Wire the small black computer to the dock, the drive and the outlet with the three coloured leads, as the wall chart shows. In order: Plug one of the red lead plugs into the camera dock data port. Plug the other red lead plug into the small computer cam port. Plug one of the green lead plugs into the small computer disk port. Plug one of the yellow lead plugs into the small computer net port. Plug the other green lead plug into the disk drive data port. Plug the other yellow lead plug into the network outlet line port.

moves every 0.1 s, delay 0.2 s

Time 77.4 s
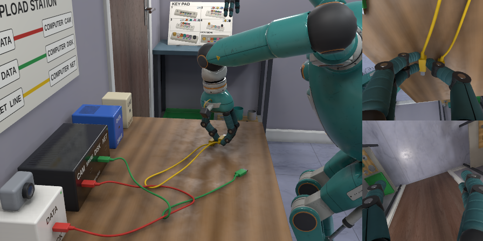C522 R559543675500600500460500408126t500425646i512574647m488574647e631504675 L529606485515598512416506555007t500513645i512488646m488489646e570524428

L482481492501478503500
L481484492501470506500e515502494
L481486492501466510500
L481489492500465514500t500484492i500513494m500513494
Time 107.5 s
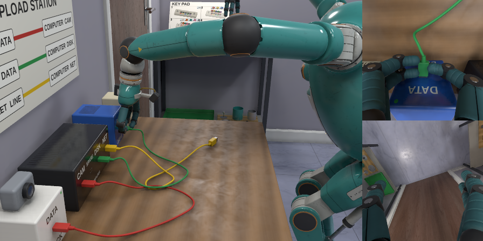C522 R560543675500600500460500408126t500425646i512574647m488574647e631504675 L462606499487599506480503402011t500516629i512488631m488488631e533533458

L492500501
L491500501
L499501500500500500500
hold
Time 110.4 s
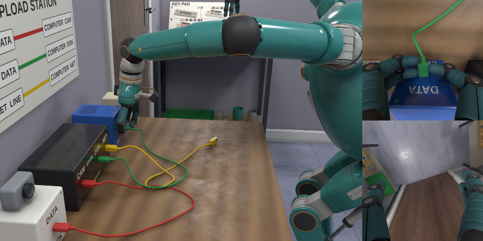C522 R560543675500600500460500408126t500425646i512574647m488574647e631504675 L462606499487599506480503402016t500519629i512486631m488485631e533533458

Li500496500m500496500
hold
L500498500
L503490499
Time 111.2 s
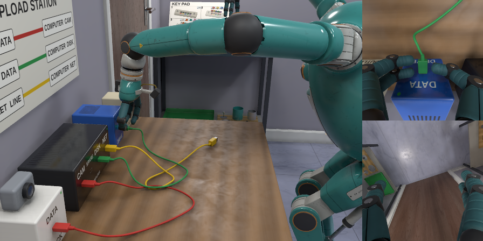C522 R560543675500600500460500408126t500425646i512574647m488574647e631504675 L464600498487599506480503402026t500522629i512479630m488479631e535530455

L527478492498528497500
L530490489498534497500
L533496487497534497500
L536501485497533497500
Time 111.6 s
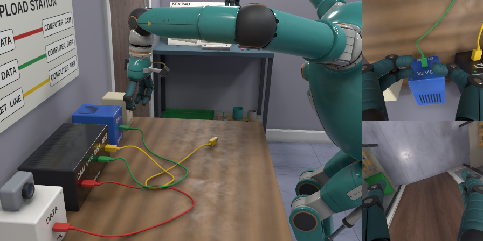C522 R560543675500600500460500408126t500425646i512574647m488574647e631504675 L474586495491599507453502412028t500523629i512478630m488478631e542526448

L537504484498532498500
L539506484498531499500
L540508483498530499500
L539509483499530499500
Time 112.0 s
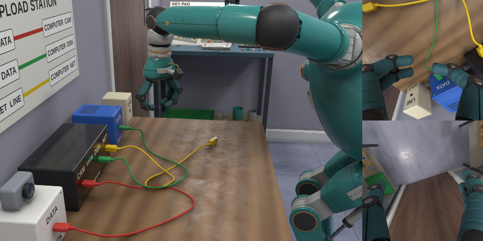C522 R560543675500600500460500408126t500425646i512574647m488574647e631504675 L490587488496600505416500445028t500523629i512478630m488478631e553525438

L538509484499530499500
L536510485499531499500e529501484
L533510486499532499500e527503486
L527510488500529499500
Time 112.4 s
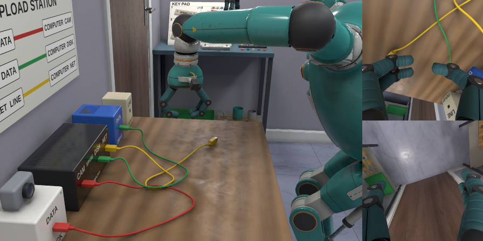C522 R560543675500600500460500408126t500425646i512574647m488574647e631504675 L508591481498600504401499488028t500523629i512478630m488478631e567524429

L522511490500525499500
L516512493500519499500
L511512495500513499500
L506507497
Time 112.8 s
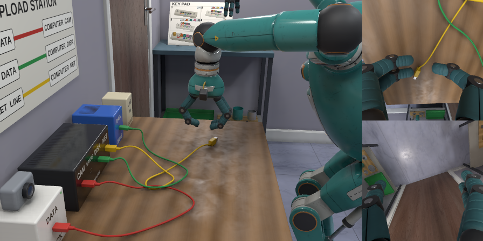C522 R560543675500600500460500408126t500425646i512574647m488574647e631504675 L519596476500600504404499529028t500523629i512478630m488478631e575525426

L502502499500502500500
hold
L500500500
hold
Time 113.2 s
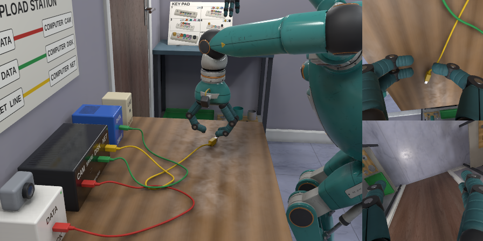C522 R560543675500600500460500408126t500425646i512574647m488574647e631504675 L521599475501600504407500538028t500523629i512478630m488478631e576525425

B501496500
B504488500
B507480499
B509474499
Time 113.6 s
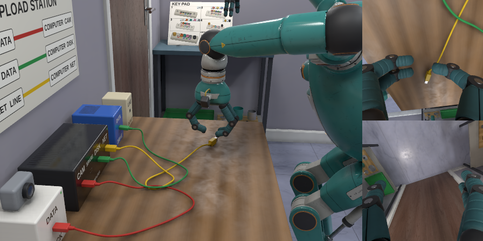C522 R560543676500600500460500408126t500425646i512574647m488574647e632504677 L521599476501600504407500538028t500523629i512478630m488478631e577525428

B510471499
B509473499
B507478499
B505486499
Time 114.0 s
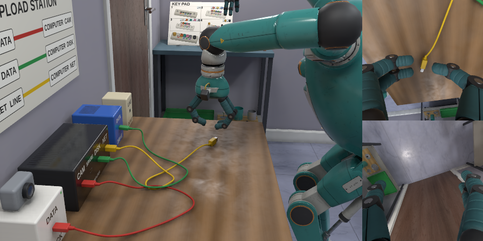C522 R561543690500600500459500409126t500425646i512574647m488574647e633504690 L522598490501600503408500538028t500523629i512478630m488478631e577525440

hold
hold
hold
hold
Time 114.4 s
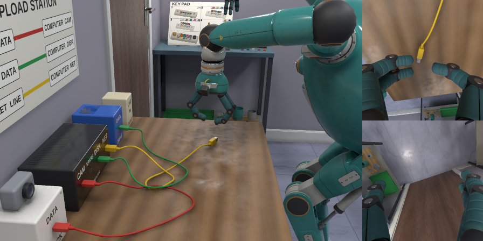C522 R562543694500600500459500409126t500425646i512574647m488574647e634504694 L522599494501600503408500538028t500523629i512478630m488478631e577525444

hold
hold
hold
hold
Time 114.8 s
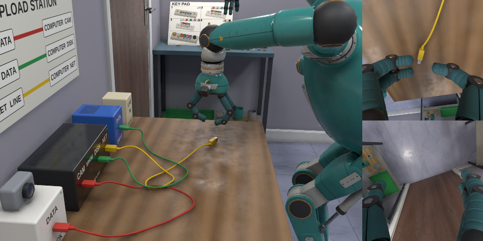C522 R562543694500600500459500409126t500425646i512574647m488574647e634504694 L522599494501600504408500538028t500523629i512478630m488478631e577525444

hold
Lt500500501i500499501
Lt500506506i500494506m500494505
Lt500521515i500478515m500478515
Lt500535517i500460517m500460517
Lt500541511i500455510m500455510
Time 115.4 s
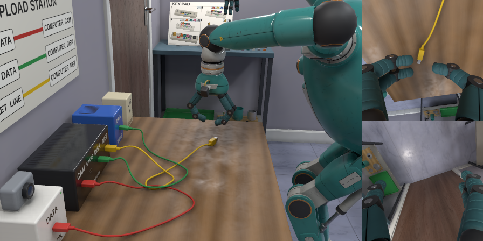C522 R562543694500600500459500409126t500425646i512574647m488574647e634504694 L522599494501600504408500538034t500526633i512475634m488475634e577525444

hold
Lt500519498i500484498m500484498
Lt500509498
hold
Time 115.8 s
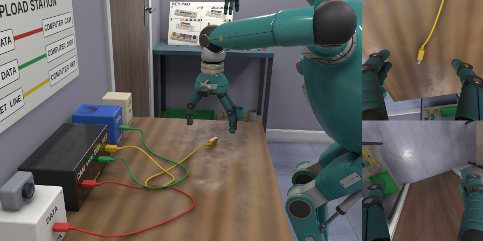C522 R562543694500600500459500409126t500425646i512574647m488574647e634504694 L522599494501600504408500538122t500568647i512429648m488429647e577525444

L500499500t500497500i500504500m500504500
L500495501501501499500t500488500i500512500m500512500
L501491501503504497500t500488500
L502491501505508493500t500490499i500510499m500511499
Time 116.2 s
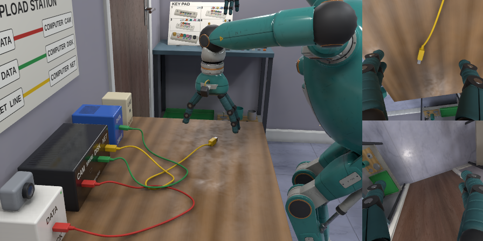C522 R562543694500600500459500409126t500425646i512574647m488574647e634504694 L522598494501600504408500539126t500572646i512429647m488429647e577525444

L501495502507511491500t500493499i500510499m500511499
L501502502506510493500t500495500i500511500m500511500
L501509500503506497500t500495500i500512500m500512500e495509500
L501512500501503498500t500494500i500512500m500513500e496514498
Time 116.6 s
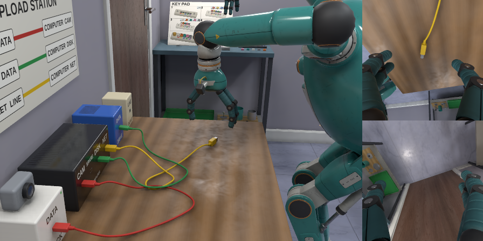C522 R562543694500600500459500409126t500425646i512574647m488574647e634504694 L523595495512599511414505550098t500559645i512443647m488444646e575525445

L500510501501502499500t500493500i500512500m500512500e496511499
L500507501500501500500t500492500i500512500m500512500e499505499
L500503500t500491500i500512500m500512500
Lt500491500i500512500m500512500
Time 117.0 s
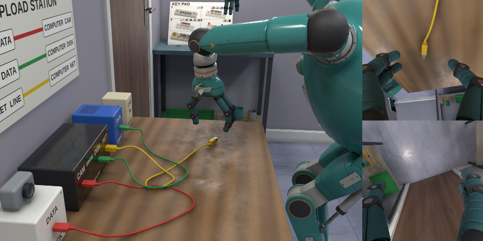C522 R562543694500600500459500409126t500425646i512574647m488574647e634504694 L523600495515598512416506555078t500552646i512457647m488458646e574529444

Lt500491500i500512500m500512500
Lt500491500i500512500m500512500
Lt500489500i500511500m500506500
Lt500488500i500505500m500505500
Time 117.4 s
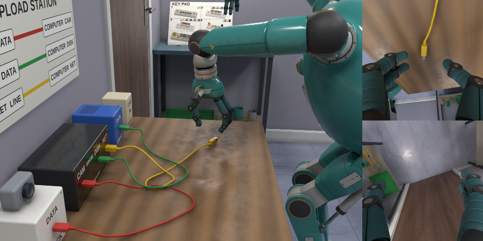C522 R562543694500600500459500409126t500425646i512574647m488574647e634504694 L523600495515598512416506554054t500542646i512471647m488472647e574529444

Lt500488500i500504500m500504500
Lt500488500
Lt500495499i500506499m500505499
Lt500497500i500501500m500501500
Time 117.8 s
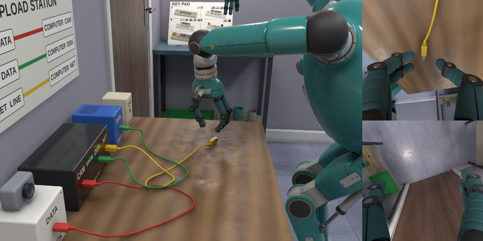C522 R562543694500600500459500409126t500425646i512574647m488574647e634504694 L523600495515598512416506554033t500529646i512478647m488478647e574529444

Lt500495499i500503499m500503499
Lt500489497i500507498m500507498
Lt500499500i500500499m500501500
Lt500501501i500497501m500497501
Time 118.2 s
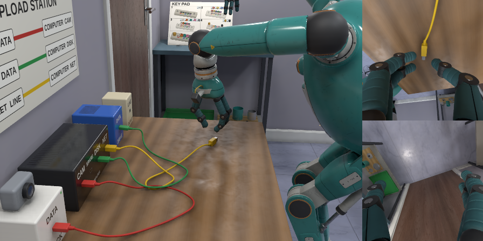C522 R562543694500600500459500409126t500425646i512574647m488574647e634504694 L523600495515598512416506554024t500522645i512482646m488481646e574529444

hold
hold
L500509500e498505500
L500517500e498509499
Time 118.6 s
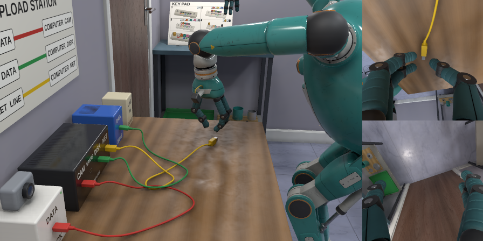C522 R562543694500600500459500409126t500425646i512574647m488574647e634504694 L523600495515598512416506554023t500521645i512481647m488481646e574529444

L499518500e498510499
L500517500e497509500
L500515500e499507499
L500512500e500505499
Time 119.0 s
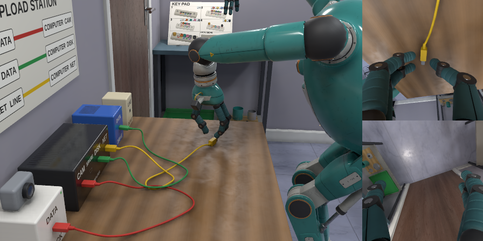C522 R562543694500600500459500409126t500425646i512574647m488574647e634504694 L523607495515598512416506554024t500521646i512480647m488480647e573533444

hold
L500501500500501500500
hold
hold
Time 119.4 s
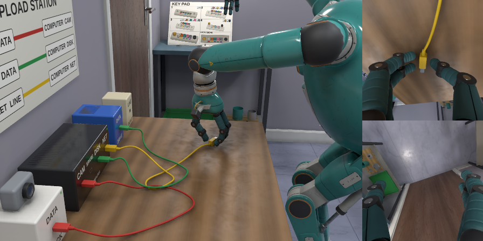C522 R562543694500600500459500409126t500425646i512574647m488574647e634505694 L523611495515598512416506554024t500521646i512480647m488480647e572534444

hold
L500501499
Le502508498
L500502500
L500503500
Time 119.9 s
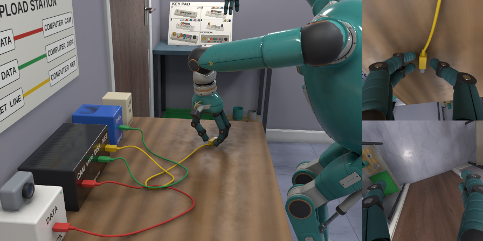C522 R562543694500600500459500409126t500425646i512574647m488574647e634504694 L523611495515598512417506555024t500521646i512480647m488480647e573536444

L501504500
L500503500e501504499
L500503500e501505499
L500500500t500501500e500499500
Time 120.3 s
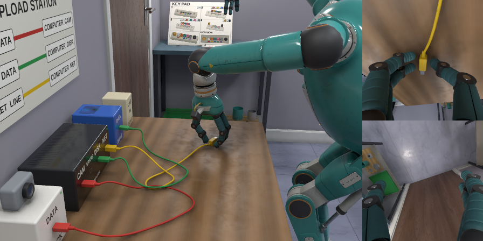C522 R562543694500600500459500409126t500425646i512574647m488574647e634504694 L523612495515598512417506555024t500521645i512480647m488480647e573537444

hold
hold
hold
hold
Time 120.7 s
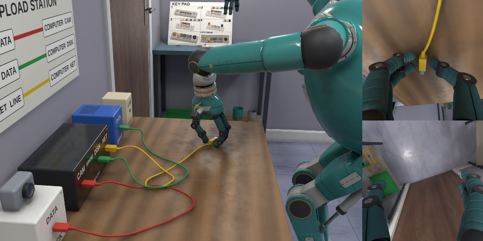C522 R562543694500600500459500409126t500425646i512574647m488574647e634504694 L523612495515598512417506555024t500521645i512480647m488480647e573537444

L500500500
hold
L500500499500499500500
L499501498t500496500i500505500m500505500
hold
Lt500496500i500505500m500505500
Lt500496500i500506500m500505500
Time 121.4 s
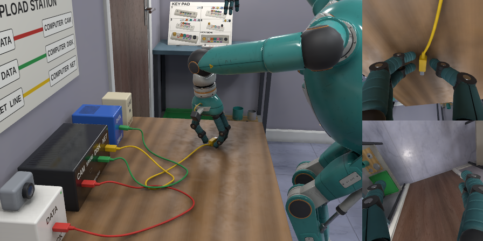C522 R562543694500600500459500409126t500425646i512574647m488574647e634504694 L523612494515598512416506554019t500519645i512483647m488483647e573537444

Lt500496500i500505500m500505500
Lt500496500i500506500m500505500
Lt500496500i500506500m500505500
Lt500501500i500506500m500500499
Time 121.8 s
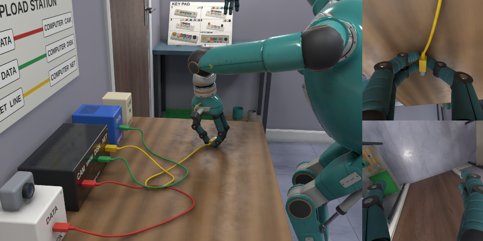C522 R562543694500600500459500409126t500425646i512574647m488574647e634504694 L523612494515598512416506554011t500515645i512487647m488487647e573537444

Lt500496498i500504498m500504498
Lt500487494i500510495m500510495
Lt500478489i500516492m500516493
Lt500477488i500517491m500517492
